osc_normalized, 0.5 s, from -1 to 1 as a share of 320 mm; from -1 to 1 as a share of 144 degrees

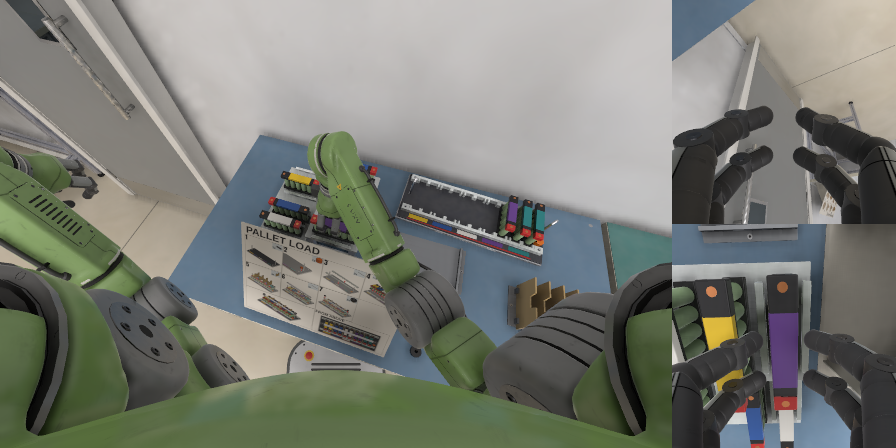R 441 7 186, -1 0 -100, -95 32 0, 31, tips 18 -24 147, 18 24 147, -18 24 147, -18 -24 147. L 399 520 382, 38 32 -87, -65 76 0, 17, tips 18 16 146, 18 -17 147, -18 -17 146, -18 16 146. Base. Head 0 62. Camera 97 2 819, 47 0 -88, 0 -100 0

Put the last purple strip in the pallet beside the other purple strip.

[-0.002, 0.000, -0.042, 0.000, 0.000, 0.000, 0.90, 0.000, 0.024, -0.004, 0.000, -0.024, -0.006, 0.000, -0.024, -0.006, 0.000, 0.025, -0.005, 0.000, 0.000, 0.000, 0.000, 0.000, 0.000, 0.73, 0.000, 0.000, 0.000, 0.000, 0.000, 0.000, 0.000, 0.000, 0.000, 0.000, 0.000, 0.000, 0.000, 0.000, 0.000, 0.000, 0.000]
